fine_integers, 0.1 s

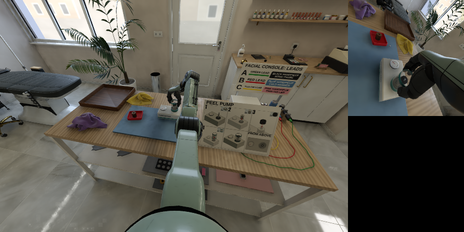R 875 33 146, 0 0 -100, 68 73 0, 53, tips 19 20 149, 31 92 150, 8 92 150, -13 48 80. Camera 114 3 691, 75 3 -66, 4 -100 0
87496,3301,14630,11458,29207,25,5307,1934,1969,14880,3063,9202,15014,819,9170,14960,-1344,4838,7974

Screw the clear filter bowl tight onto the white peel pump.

87487,3351,14619,11519,29201,48,3521,1928,2143,14883,3064,8706,15014,819,8916,14966,-1341,4881,7985
